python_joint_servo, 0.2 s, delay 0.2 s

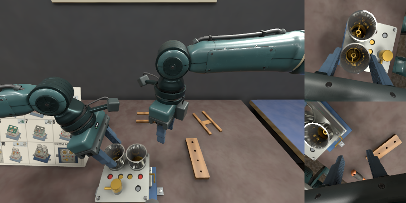R joints 110 24 -98 110 107 -84 23, 377 -39 212, 0 1 -100, 87 -49 0, 46. L joints 96 56 -93 131 100 -66 -17, 337 106 174, 0 -41 -91, -100 0 0, 57. Torso joints 374. Base. Head 0 37. Camera 116 0 516, 80 0 -60, 0 -100 0
right.servo_j([1.916, 0.411, -1.715, 1.912, 1.870, -1.461, 0.406])
right.gripper.move(0.046)
left.servo_j([1.671, 0.980, -1.628, 2.284, 1.750, -1.147, -0.299])
left.gripper.move(0.057)
torso.move(0.374)
base.move(0.000, 0.000, 0.000)
head.move(-0.002, 0.646)

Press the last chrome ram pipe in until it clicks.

left.servo_j([1.673, 0.977, -1.628, 2.283, 1.749, -1.152, -0.294])
left.gripper.move(0.072)
